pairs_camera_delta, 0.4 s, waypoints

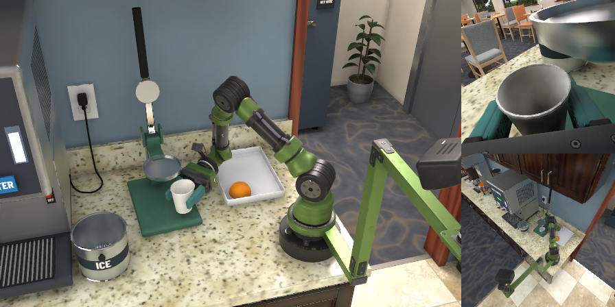R -145 129 1480, -53 61 -58, -84 -31 45, 63. Camera 1040, 0 -82 -57

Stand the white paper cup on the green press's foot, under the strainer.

position x=-27 y=-10 z=+31 rotation rx=+0.0 ry=+5.6 rz=+3.8 grip=-3
